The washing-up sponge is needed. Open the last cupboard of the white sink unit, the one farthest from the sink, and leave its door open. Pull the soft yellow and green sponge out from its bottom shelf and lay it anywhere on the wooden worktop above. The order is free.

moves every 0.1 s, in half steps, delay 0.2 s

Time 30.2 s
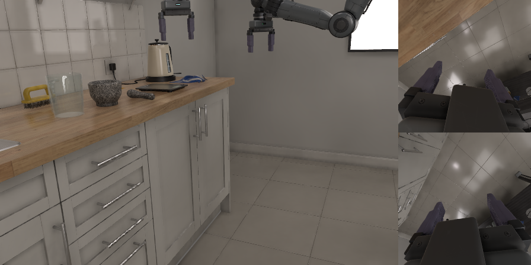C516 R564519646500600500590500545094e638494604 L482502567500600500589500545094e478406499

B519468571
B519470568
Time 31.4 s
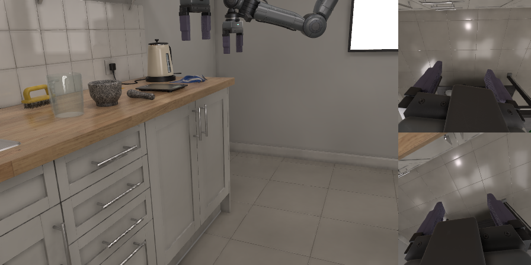C516 R536519643500600500559500581094e621494640 L499502535500600500559500581094e527406473

hold
hold
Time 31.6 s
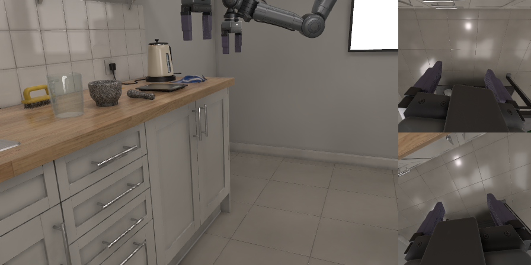C516 R535519642500600500558500581094e621494640 L499502534500600500558500581094e528406473

hold
E499500
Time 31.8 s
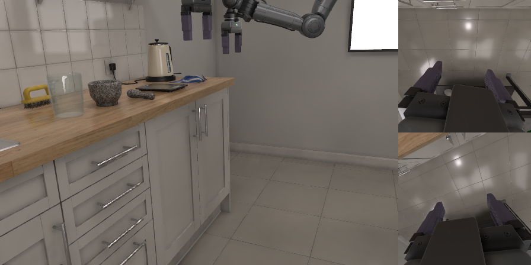C516 R535519642500600500558500581094e621494640 L499502534500600500558500581094e528406473

E488498
E467494
E438488
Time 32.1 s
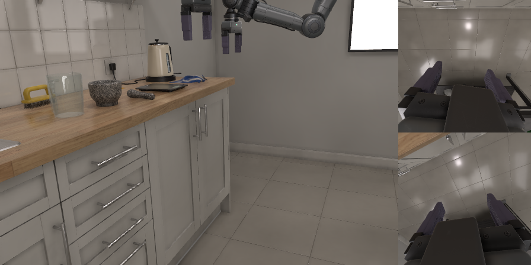C516 R535519642500600500558500581094e621494640 L499502534500600500558500581094e528406473

E407483
E380478
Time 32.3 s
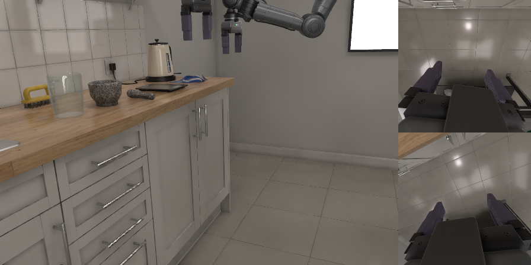C516 R535519642500600500558500581094e621494640 L499502534500600500558500581094e528406473

E359474
E345471
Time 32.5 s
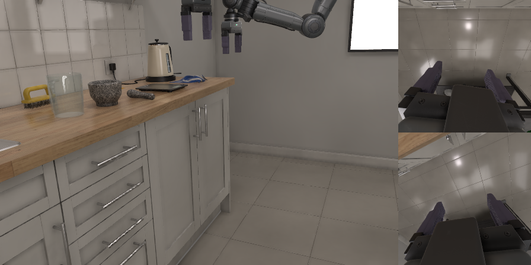C516 R535519642500600500558500581094e621494640 L499502534500600500558500581094e528406473

E339470
E341470
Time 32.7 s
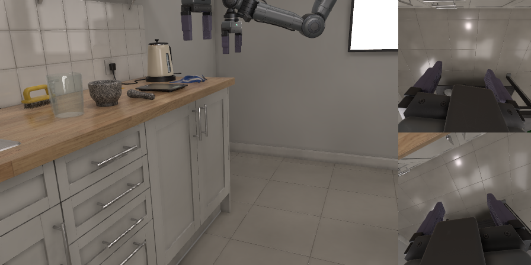C516 R535519642500600500558500581094e621494640 L499502534500600500558500581094e528406473

E351472
E369475
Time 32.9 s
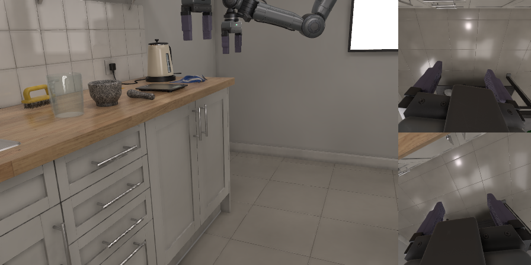C516 R535519642500600500558500581094e621494640 L499502534500600500558500581094e528406473

E393480
E423486
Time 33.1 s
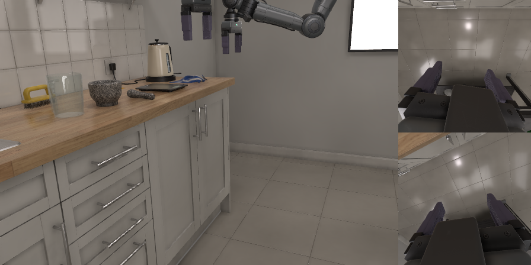C516 R535519642500600500558500581094e621494640 L499502534500600500558500581094e528406473

E455492
hold
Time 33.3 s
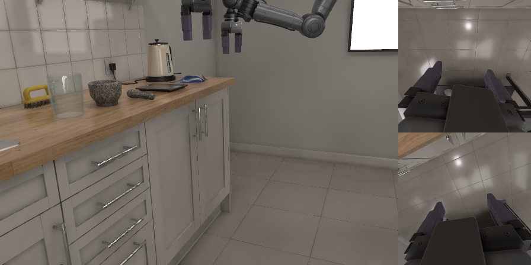C516 R535519642500600500558500581094e621494640 L499502534500600500558500581094e528406473

hold
hold
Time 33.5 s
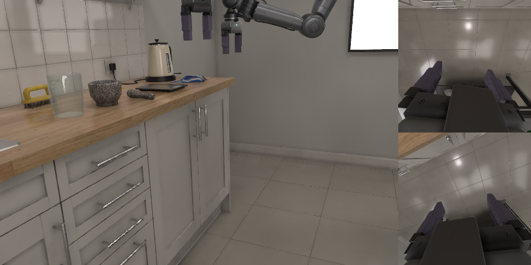C516 R535519642500600500558500581094e621494640 L499502534500600500558500581094e528406473

hold
hold
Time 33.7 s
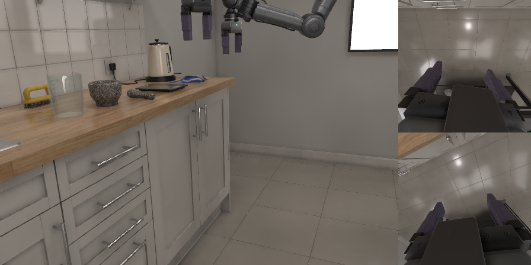C516 R535519642500600500558500581094e621494640 L499502534500600500558500581094e528406473

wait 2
R500504500 L500504500
R500514500e500514500 L500514500e500514500
R500524500e500526500 L500524500e501526498
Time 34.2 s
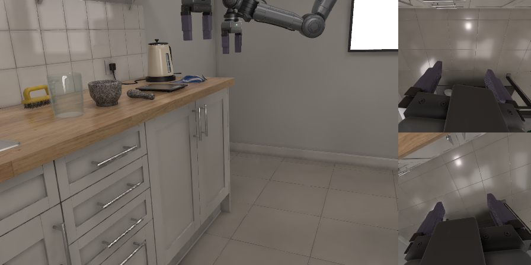C516 R535520642500600500558500581094e621494640 L499503534500600500558500581094e528406473

R500532500e499534502 L500532500e501536498
R500538500e500538500 L500538500e500538500
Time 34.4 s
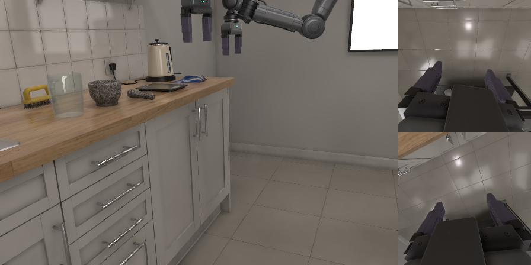C516 R535523642500600500558500581094e621497640 L499505534500600500558500581094e528409473

R500548500e503542500 L500548500e497540503
R500552500e504542498 L502552501e496538505
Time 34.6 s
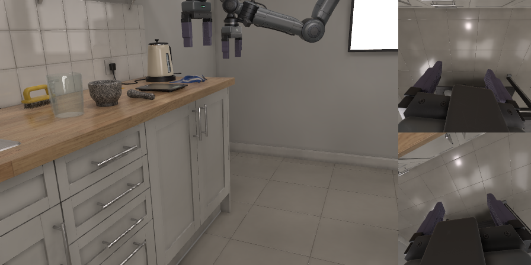C516 R535527642500600500558500581094e621501640 L499509534500600500558500581094e528413473

R500544500e501540498 L500544500e499538502
R500540500e500540500 L500540500e500540500
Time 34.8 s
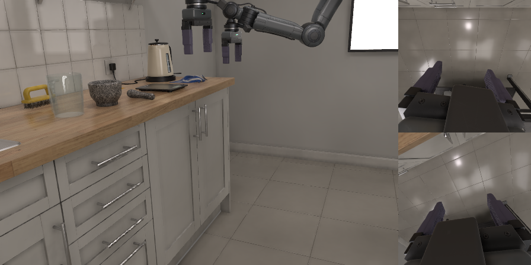C516 R535533642500600500558500581094e621505640 L499515534500600500558500581094e527417473

R500540500e500540500 L500540500e500542500
R500538500e500540500 L500538500e501540498
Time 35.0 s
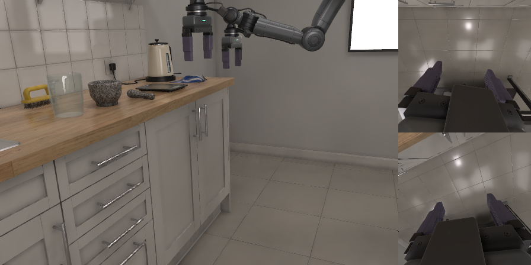C516 R535538642500600500558500581094e621510640 L499521534500600500558500581094e527422473

R500538500e500540500 L500538500e500540500
R500538500e500540500 L500538500e500540500
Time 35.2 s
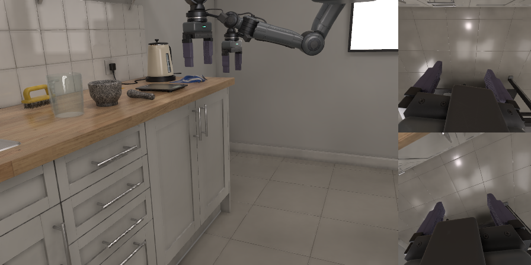C516 R535543642500600500558500581094e621514640 L499525534500600500558500581094e527426473

R500540500e500540500 L500540500e500540500
R500538500e500540500 L500540500e500540500
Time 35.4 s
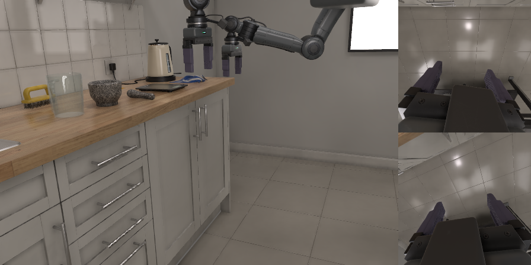C516 R535546642500600500558500581094e621519640 L499528534500600500558500581094e527430473

R500540500e500540500 L500540500e500540500
R500540500e500540500 L500538500e500540500
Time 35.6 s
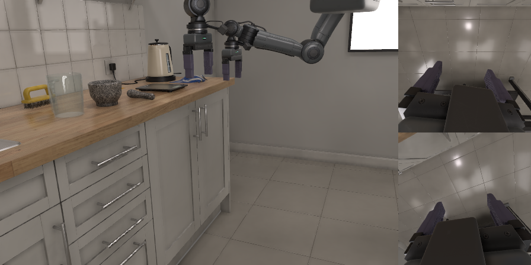C516 R535551642500600500558500581094e621523640 L499534534500600500558500581094e527435473

R500540500e500540500 L500540500e500540500
R500538500e500540500 L500538500e500540500
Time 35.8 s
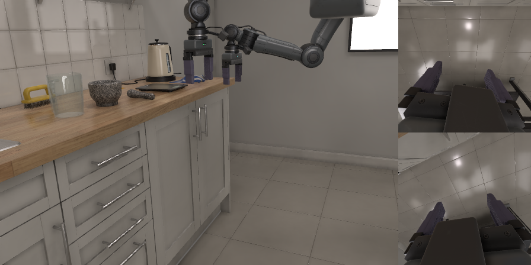C516 R535556642500600500558500581094e621528640 L499538534500600500558500581094e527439473

R500538500e500540500 L500540500e500540500
R500540500e500540500 L500540500e500540500
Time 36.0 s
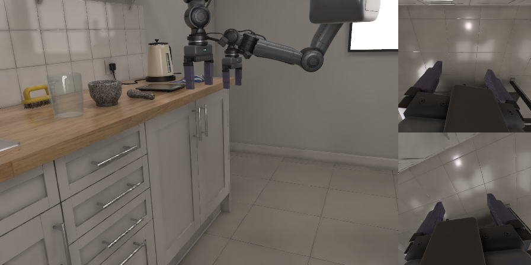C516 R535560642500600500558500581094e621532640 L499543534500600500558500581094e527444473

R500540500e500540500 L500540500e500540500
R500540500e500540500 L500540500e500540500
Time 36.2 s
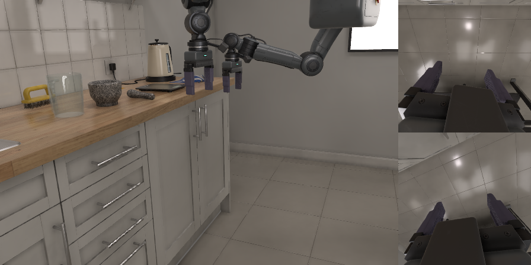C516 R535565642500600500558500581094e621536640 L499547534500600500558500581094e527448473

R500540500e500540500 L500540500e500540500
R500540500e500540500 L500540500e500540500
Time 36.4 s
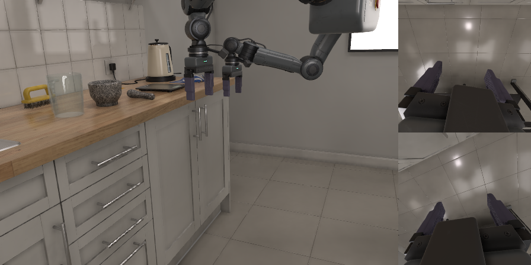C516 R535568642500600500558500581094e621541640 L499551534500600500558500581094e527453473

R500538500e500540500 L500538500e501542498
R500536500e499540502 L500536500e501542498
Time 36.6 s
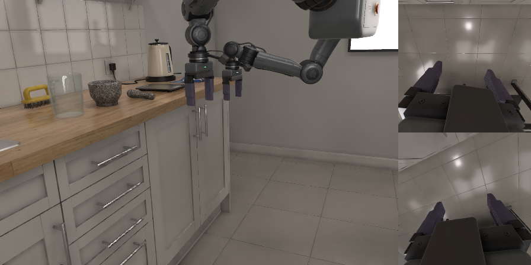C516 R535573642500600500558500581094e621545640 L499555534500600500558500581094e527457473

R500532500e499540502 L500532500e501542498
R500526500e497536503 L500526500e503538497
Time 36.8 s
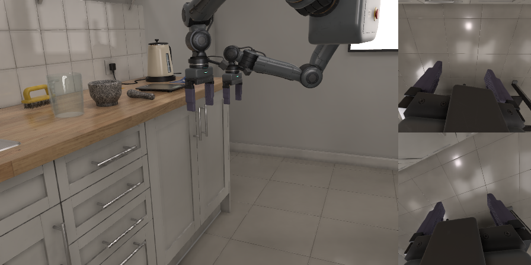C516 R535577642500600500558500581094e621550640 L499559534500600500558500581094e527462473

R500516500e499522502 L499516502e501524498
Le499510502
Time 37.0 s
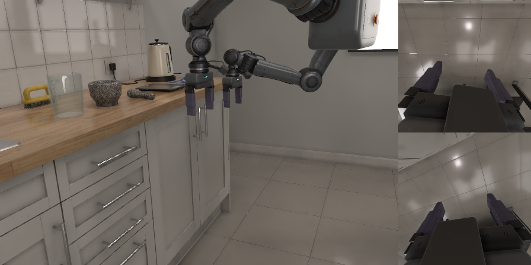C516 R535580642500600500558500581094e621554640 L499562534500600500558500581094e528466473

hold
hold
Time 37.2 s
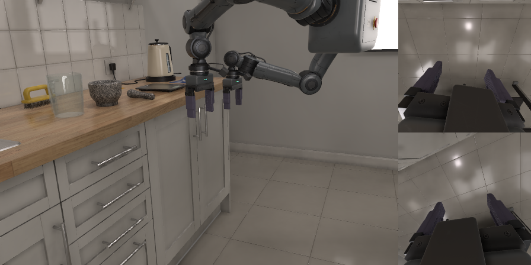C516 R535580642500600500558500581094e621555640 L499563535500600500558500581094e528467473

L501502498
hold
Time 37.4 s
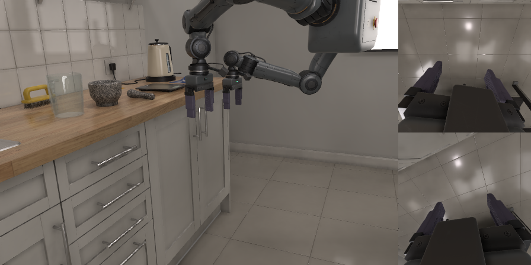C516 R535580642500600500558500581094e621555640 L499563534500600500558500581094e528467473

R500502500
R497504503500500503500
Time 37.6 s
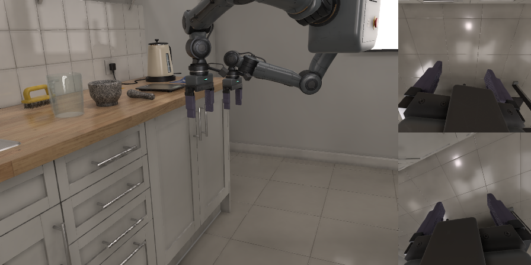C516 R535580642500600500558500581094e621555640 L499563534500600500558500581094e528468472

R492512512504498508500
R488522524507496516500
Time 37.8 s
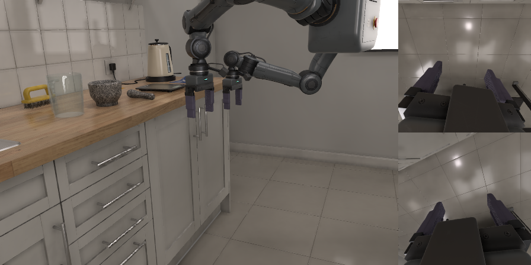C516 R535581643499600500558500581094e621555640 L499563534500600500558500581094e528468472

R483530535511494525500
R480532546514492533500
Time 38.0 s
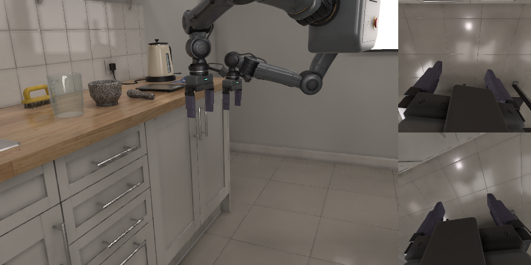C516 R534583645493600503557502582094e623556641 L499563534500600500558500581094e528468472

R479528550517490538500
R479524553522488539500
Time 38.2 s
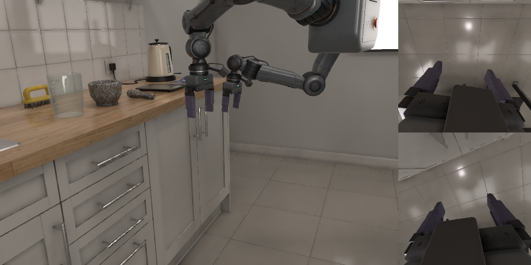C516 R531586650481598507554504584094e628558642 L499563534500600500558500581094e528468472

R482516553523488541500
R486506548523486541500e563514512
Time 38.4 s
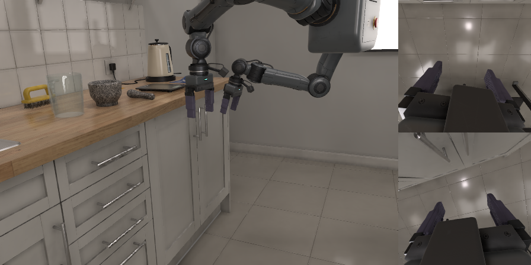C516 R529590657463592515549505587094e635560644 L499563534500600500558500581094e528468472

R491498539523486535500e559512508
R495492530520490530500e549506510
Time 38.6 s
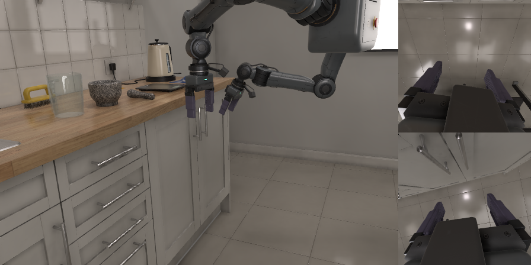C516 R527590661452586519544504589094e642561645 L499563534500600500558500581094e528468472

R496490523516492524500e540504508
R498492514513494516500e527502505
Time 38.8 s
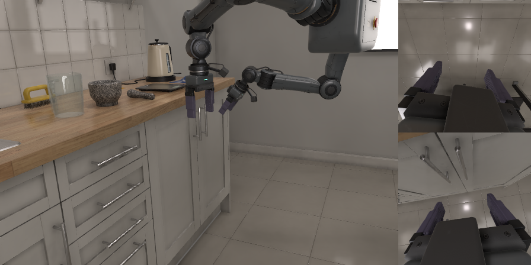C516 R527589665442578524540502591094e647562646 L499563534500600500558500581094e528468472

R500496506506496508500e515502504
hold
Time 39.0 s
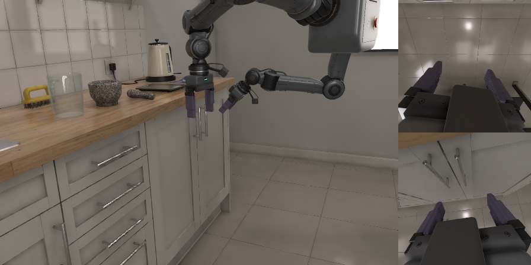C516 R527588666437573526538500593094e650562647 L499563534500600500558500581094e528468472

hold
hold
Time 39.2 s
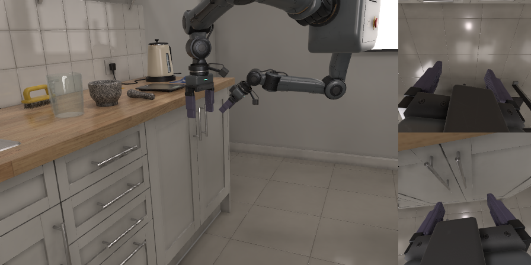C516 R527588667436572526537500593094e651563647 L499563534500600500558500581094e528468472

R479514509500500500484
R459526518500502500462
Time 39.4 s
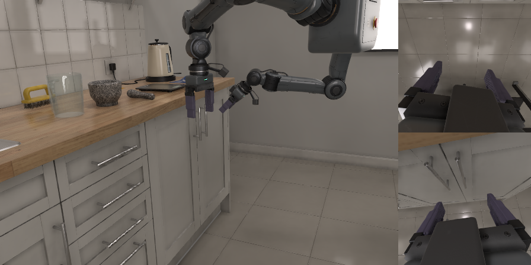C516 R526588667436572526537500593094e651563647 L499563534500600500558500581094e528468472

R444534523
R437538525500500500460
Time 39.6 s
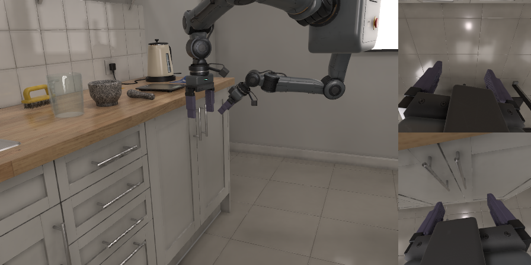C516 R522591668436572526538500593094e647562647 L500563534500600500558500581094e528468472

R438540524500500500460
R444536523500500500462
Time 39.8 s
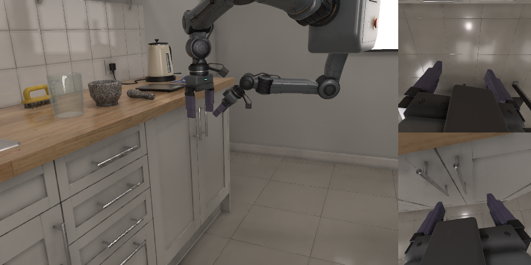C516 R514596672436572526538500593071e640561646 L499563534500600500558500581094e528468472

R451532521
R456530518500500500460
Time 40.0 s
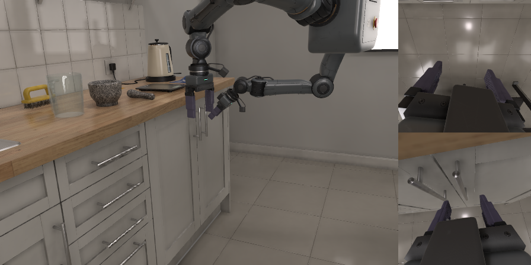C516 R509599674436572526538500593049e634559647 L499563534500600500558500581094e528468472

R463528516500500500460
R470522514
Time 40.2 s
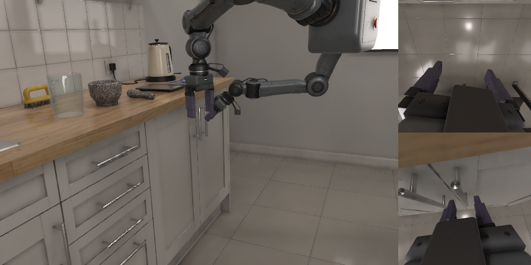C516 R504603676436572526538500593026e629557647 L499563534500600500558500581094e528468472

R481514513
R483514511500500500500
